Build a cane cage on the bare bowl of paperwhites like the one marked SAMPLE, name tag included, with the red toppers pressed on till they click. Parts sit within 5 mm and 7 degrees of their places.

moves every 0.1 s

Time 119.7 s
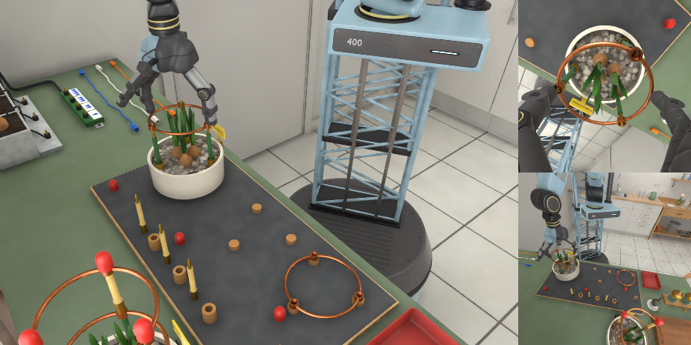C538 R458622459503600499408503539130t500422676i530625657m500575678r470623659e527465480

hold
R500501500t500502500
Rm500499501
R500500500t500509502i500499501m500490502r500502498
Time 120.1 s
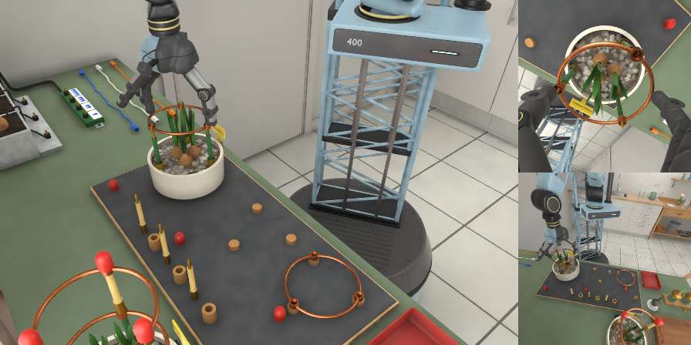C538 R458622459503600499408503539130t500422675i530625657m500576678r470623659e527465480

R500495500t500508502i500497503r500500499
R500488500i500495504r500499500
R499481500
R500477500t500504500m500497500r500502498
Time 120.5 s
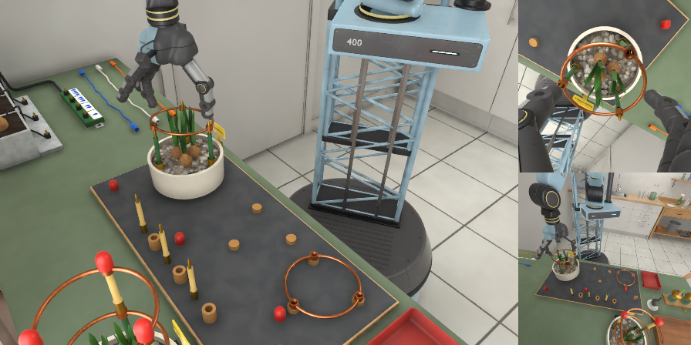C538 R457617459503600499408503539113t500429677i530620661m500566680r470617664e529463482

R500474500t500504500i500497502m500496500r500503497
R500474500t500497499i500505496m500506499r500508493
R500484500r500506495
R500495500t500495499
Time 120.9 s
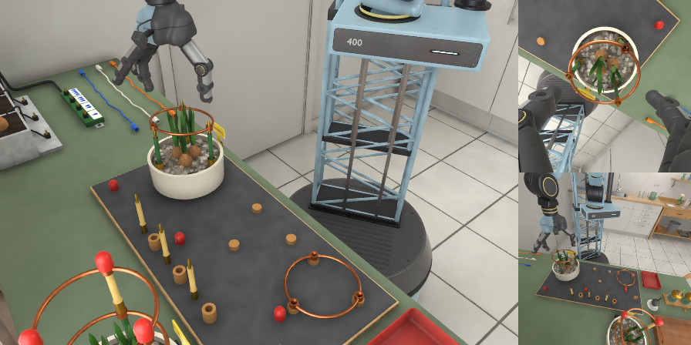C538 R458608459503600499408503539118t500428677i530623658m500570679r470620662e535459485

Rm500503499r500505496
Rr500505496
hold
R499501496500501500500t500507500m500498500
